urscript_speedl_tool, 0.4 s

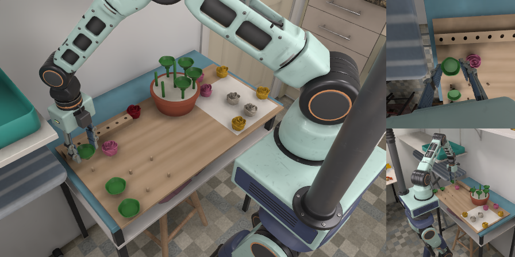R -289 725 612, 0 100 1, 57 -1 82, 52. Base. Camera 1586, 2 72 70, 100 -3 0

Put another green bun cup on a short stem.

speedl(in_tool([0.015, 0.158, -0.151, 0.00, 0.00, -0.46]), a=5)
rq_move(170)
set_base([0.000, 0.000, 0.000])
